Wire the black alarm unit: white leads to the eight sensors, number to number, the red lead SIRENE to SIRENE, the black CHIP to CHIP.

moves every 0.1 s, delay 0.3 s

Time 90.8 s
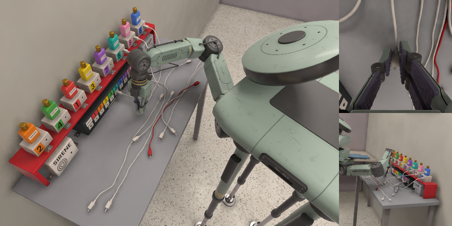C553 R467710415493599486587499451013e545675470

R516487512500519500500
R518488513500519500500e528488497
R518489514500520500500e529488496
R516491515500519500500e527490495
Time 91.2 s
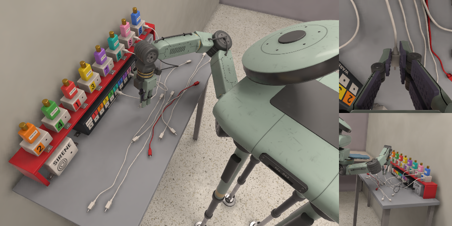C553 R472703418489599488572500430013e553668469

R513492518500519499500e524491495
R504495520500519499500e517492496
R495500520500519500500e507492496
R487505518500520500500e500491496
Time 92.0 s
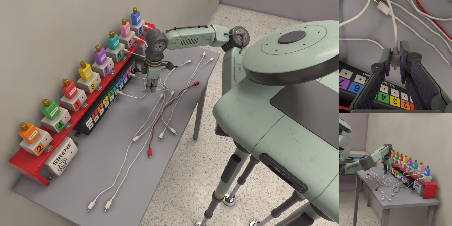C553 R477698433485599496517499401013e570660466

R479508511501519501500e481507503
R479509511500519500500e479506502
R479510511500519500500
R477511511501515501500
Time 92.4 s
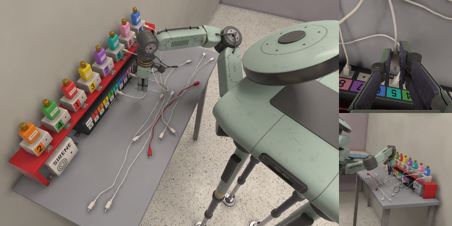C553 R469701438484599501491499400013e562661467

R475512512501511501500
R477513511
R482512508
R490507504
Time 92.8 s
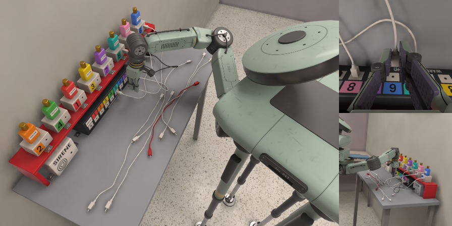C553 R458706443485599505463500407013e553662467

R497502501500500500500
hold
hold
hold
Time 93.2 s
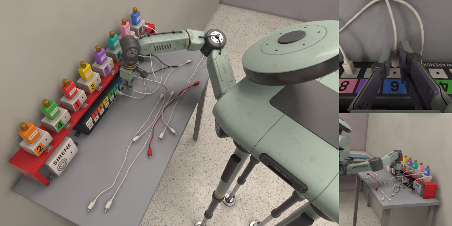C553 R452710446485599506461500408013e547665467

hold
R499500501
R497500502500501500500
R496500502
R495500502
R495500502
R495500502e497496498
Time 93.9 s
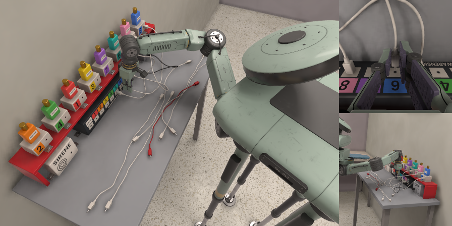C553 R451710446485599506460500408013e546665467

R496500502e498496498
R495500503501500501500
R494500503
R493500503
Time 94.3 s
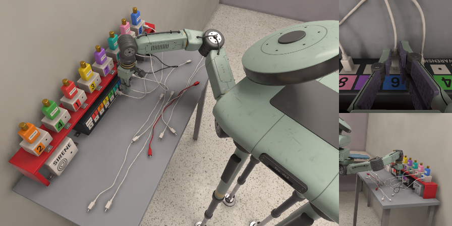C553 R449710447486599506460500408013e544664467

R493500503
R492500504
R491500504
R490500505
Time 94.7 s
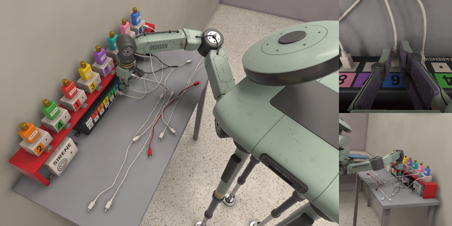C553 R448710448486599506460500408013e543664466

R491500504
R492500504
hold
hold
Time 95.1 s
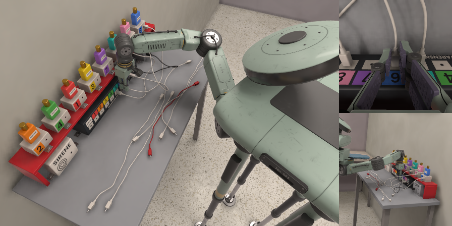C553 R447710448487599506460500408013e541664466

R496500502
R499500501501501503512
R500500500
hold
hold
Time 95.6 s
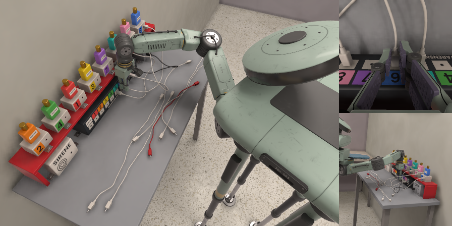C553 R447710448487599506460500408013e542664466

R500499500
R503492499
R507485497500501500500
R510485496500507500500e504497500
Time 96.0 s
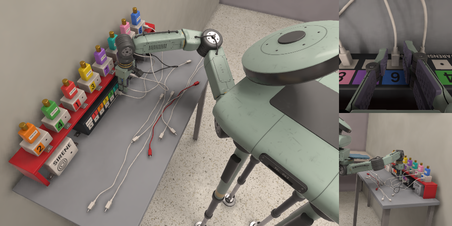C553 R447710448485599507460500408025e543664466

R511489495500514500500e502501501
R512493495499518500500e504499500
R512494495499519500500
R513494496500519499500
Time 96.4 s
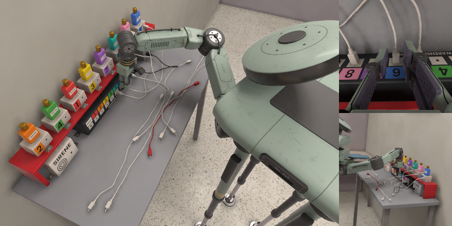C553 R449705447485599507456500410025e544663466

R513495495500519499500
R513497496500519500500
R514497496500519500500e506497500
R514497496500519500500e503503502
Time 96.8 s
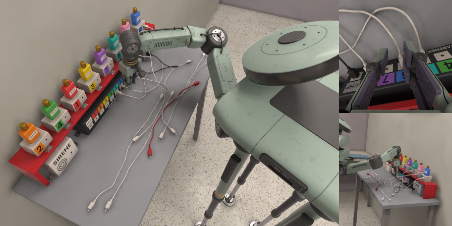C553 R456702445488599511430500428025e547660466

R514499497500519500500
R514499498500518499500
R514498497499518499500
R514499496499519500500
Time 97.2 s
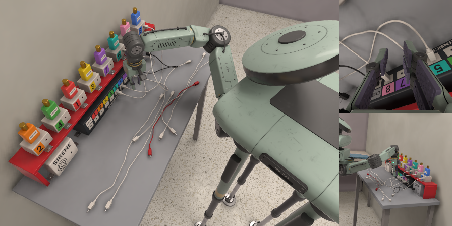C553 R462701443492599514413500451025e549659465

R514500497500519500500
R514500497500519500500
R514500497500519500500e506498499
R515501497500519500500e504505503
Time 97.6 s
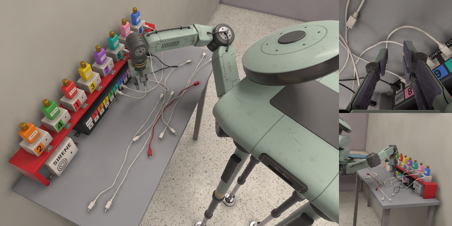C553 R467701442496599515403500474025e553657465

R515502497500519499500e505503502
R514503497500518499500e507496498
R514503497500518500500
R514503497500519500500
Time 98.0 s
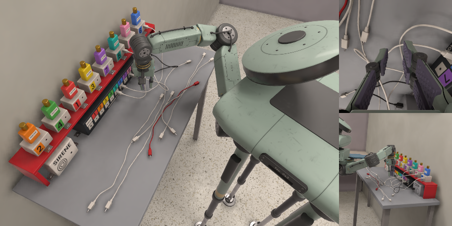C553 R474701441500599516400499506025e556656465

R513504497499519500526
R512505497499519500500
R513507497500518500500
R515508496500513500500
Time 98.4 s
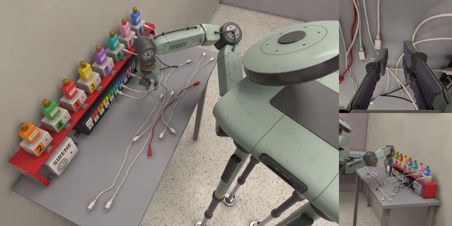C553 R480702439505599515406500534025e560654464

R516508497500507500500
R510506498500503500500
hold
R500500500
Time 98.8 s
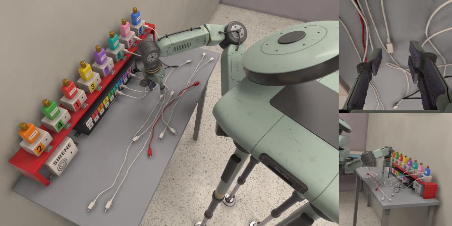C553 R486705438508599514416500554049e564652463

hold
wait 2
R500506500500496500474
R501513500500493500500
R502519499500493500500e502507504
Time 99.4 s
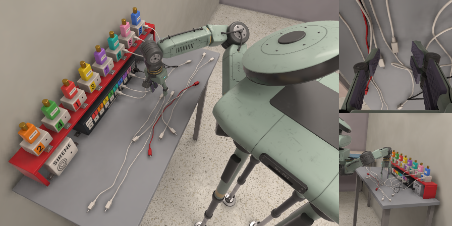C553 R488706437508599513417499556051e567653463

R502521499500494500500
R501518500500496500500
R500514500
R500507500
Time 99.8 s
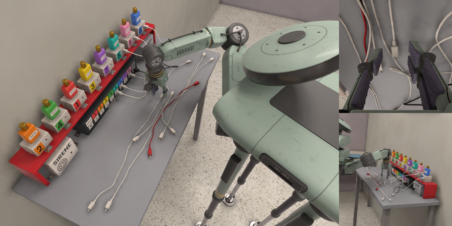C553 R489711437507599514413500549038e567655464

hold
hold
R500500500500500500475
hold
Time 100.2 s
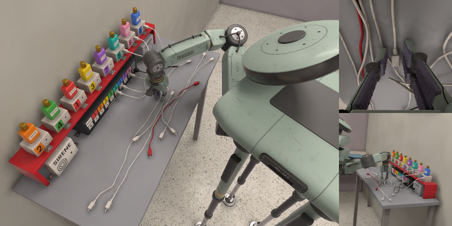C553 R489717437507599514411500546025e567658465

hold
hold
hold
hold
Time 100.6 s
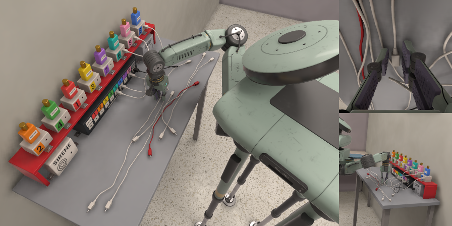C553 R489717437507599514411500546018e567658465

hold
hold
R500492500500499500500
R500484500500496500500
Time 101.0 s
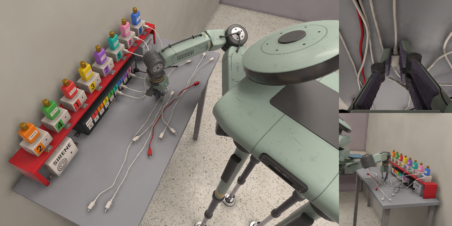C553 R489717437507599514411500546013e567658465

R499480500500490500500
R498480499500484499500
R494482497500482499500
R490484495500482500500
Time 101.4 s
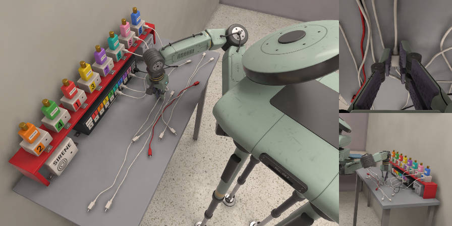C553 R489714437506599515410499544013e568657465

R486486494500481500500
R485489493500481500500e486499500
R484491492500481500500
R483491492500481500500
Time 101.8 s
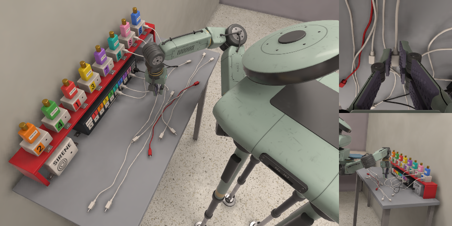C553 R486706436503599516402500520013e565657465

R483492492500482500500
R483494491500482500500
R482494491500481501500
R482494491500481501500
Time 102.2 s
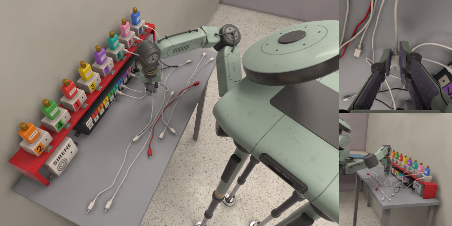C553 R479701433499599516400500491013e558657465

R483494492500482500500
R482494492500482500500
R482496492500482500500e484502498
R482497492500481500500
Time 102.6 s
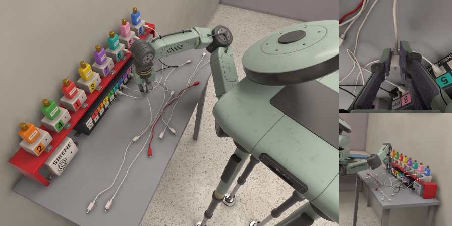C553 R472698429494599515407500464013e550659466

R481499493500481501500
R481501494500482501500
R482505496500482500500
R482508498500481500500
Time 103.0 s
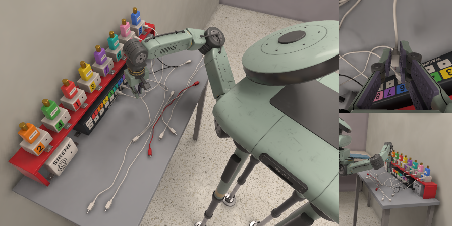C553 R464696425491599513421500439013e543661465

R484512500500482501500
R485515502500482501500e493513502
R483518504500486501500
R480521506500492500500
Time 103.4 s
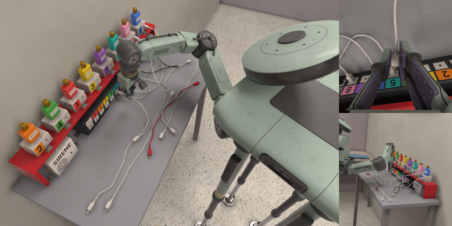C553 R456698424487599509441500419013e536666465

R480519506500496500500
R484514506
R491507504
hold
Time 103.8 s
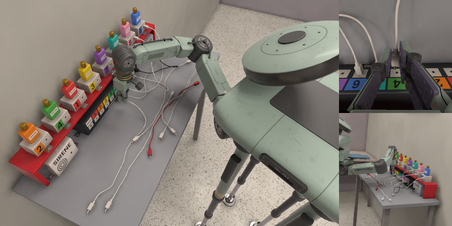C553 R448706425485599506459499409013e531672466

hold
hold
hold
hold
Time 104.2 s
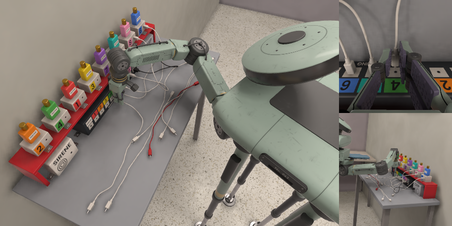C553 R443710427485599506460500408013e529674465

hold
R501500499
hold
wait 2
R499500501
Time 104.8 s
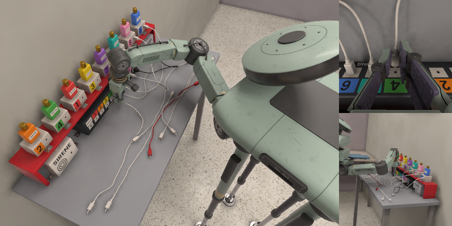C553 R444710427485599506460500408013e529674465

R497500502
R495500502
R495500502501500500500
R495500502
R495500502
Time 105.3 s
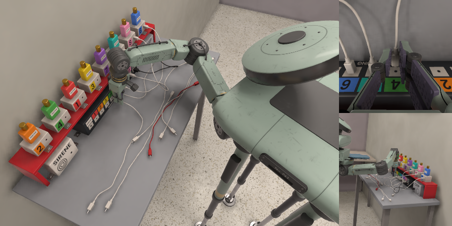C553 R443710427485599506460500408013e529674465

R495500502
R495500503
R494500503
R493500504
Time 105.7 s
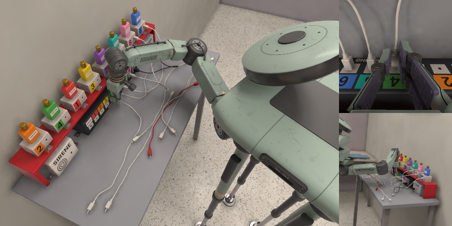C553 R441710428486599506460500408013e527674465

R493500504
R492500504
R491500505
R490500505
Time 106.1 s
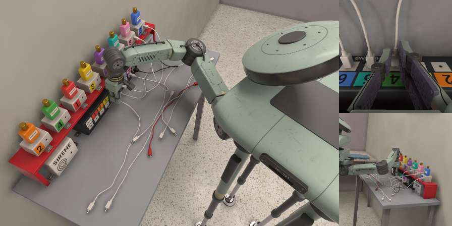C553 R440710428487599506460500408013e526674464

R491500505
Re500496499
hold
hold
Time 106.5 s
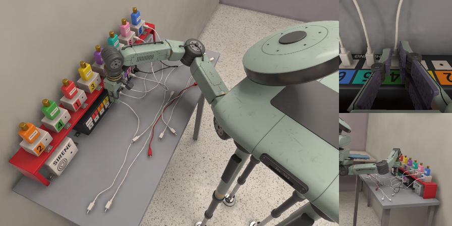C553 R439710429488599506461501408013e524674463

R495500503
R499501501501501503512
hold
R499500501
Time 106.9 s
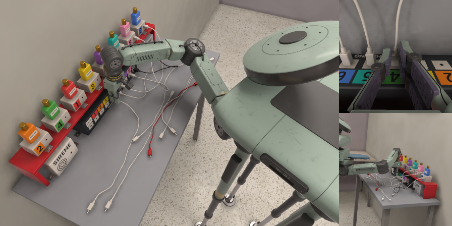C553 R439710429488599506461501408013e524673463

hold
hold
hold
R501499500
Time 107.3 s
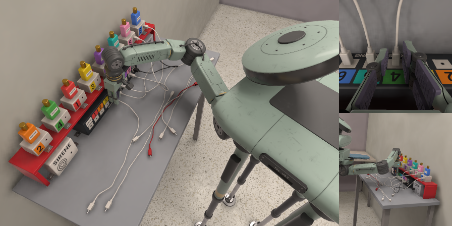C553 R438710429486599507460500408025e525673464

R503492498
R507484497500499500500
R514483494500493500500
R520485491500486500500
R520488486500482500500e511498504
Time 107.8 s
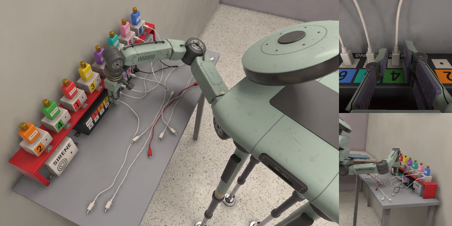C553 R439709429485599507460500408025e526673464

R518491482500481499500e512491502
R514495478500481499500e509486499
R511498474500481500500e502492498
R510500473500481500500e496501499
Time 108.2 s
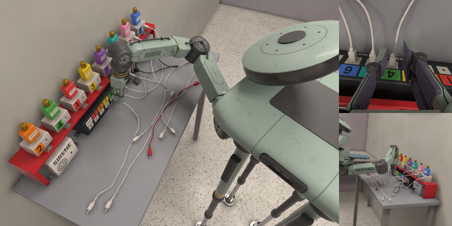C553 R446702425484599504477500403025e530671465

R510500473499481499500e493505499
R511500474499481499500e493505499
R512500475500481500500
R512500475500482500500
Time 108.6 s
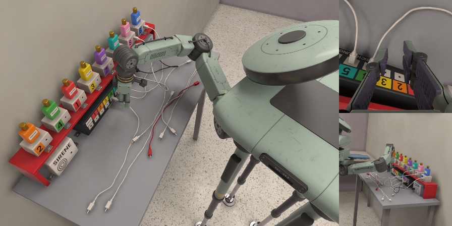C553 R452701414483599500506501400025e531668465

R512500474500482499500
R512502474500481499500
R511504475499481500526
R511507475499481500500e490507497
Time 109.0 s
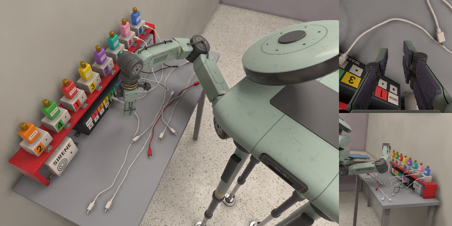C553 R457700403484599495534501406025e528670464

R510509475500482500500
R509511477500487500500
R508511480500492500500
R505507488
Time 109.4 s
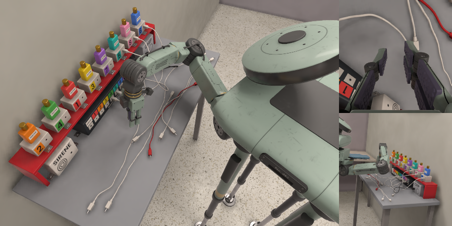C553 R462702392487599491559500419031e524673463

R502502496499499499500
hold
R500500501500500500500
R500501501500500500474
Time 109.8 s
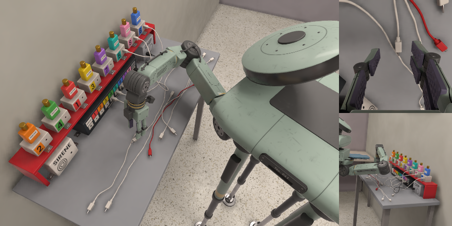C553 R465706383488599490570501428051e519675461

R504504504500499500500
R508509508500498500500
R511516510500497500500
R511522509
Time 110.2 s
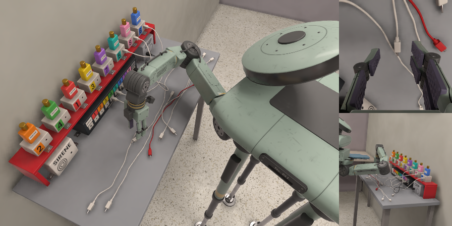C553 R466706383489599489570500429051e519676461

R503522501500499500500e504509503
R494517493
R490509489
R490503490
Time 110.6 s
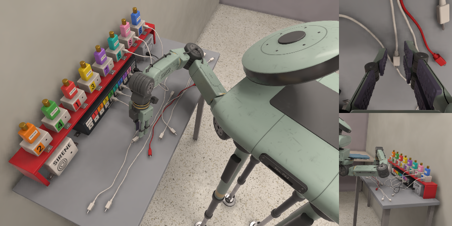C553 R470713387489599489572500431025e524681465

hold
R498500498
R500500500500500500500
R500500500500500500475
